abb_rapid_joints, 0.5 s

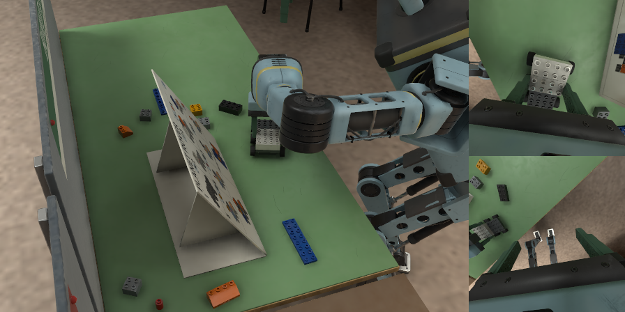R joints 151 36 -90 105 -65 99 -109, 460 -149 265, 0 0 -100, 0 -100 0, 110. L joints 137 38 -109 116 -85 75 -5, 456 151 52, 0 -1 -100, 99 16 0, 62. Torso joints 305. Base. Camera 338 1227 981, 14 -71 -69, -98 -20 1
T_ROB_R: MoveAbsJ [150.8,36.0,-90.3,104.7,-64.6,99.3,-109.3], vmax, fine, tool0;
T_ROB_R: g_MoveTo 110.0;
T_ROB_L: MoveAbsJ [136.9,38.1,-109.4,116.2,-85.2,75.0,-5.3], vmax, fine, tool0;
T_ROB_L: g_MoveTo 62.5;
Set_torso [305.5];
Set_base [0.0,0.0,0.0];

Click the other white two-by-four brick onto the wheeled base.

T_ROB_R: MoveAbsJ [150.8,36.1,-90.2,104.7,-64.5,99.4,-109.2], vmax, fine, tool0;
T_ROB_L: MoveAbsJ [137.8,37.9,-110.4,116.4,-84.7,74.5,-5.1], vmax, fine, tool0;
T_ROB_L: g_MoveTo 52.5;
